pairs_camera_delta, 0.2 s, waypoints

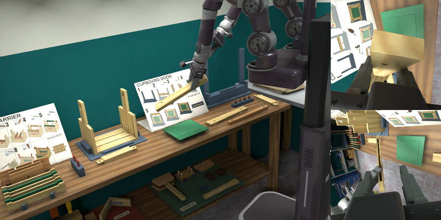R 229 -324 1830, -60 80 -5, 55 46 70, 50. L 138 -133 1701, -19 73 66, 16 68 -71, 45. Base. Camera 832, -9 -92 -38

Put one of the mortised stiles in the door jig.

R: position x=-11 y=+4 z=-1 rotation rx=-0.5 ry=-0.2 rz=+1.6 | L: position x=+47 y=-51 z=+19 rotation rx=+10.7 ry=+6.7 rz=+10.3 grip=-10 | base forward=+0 left=+0 turn_left=+0.0
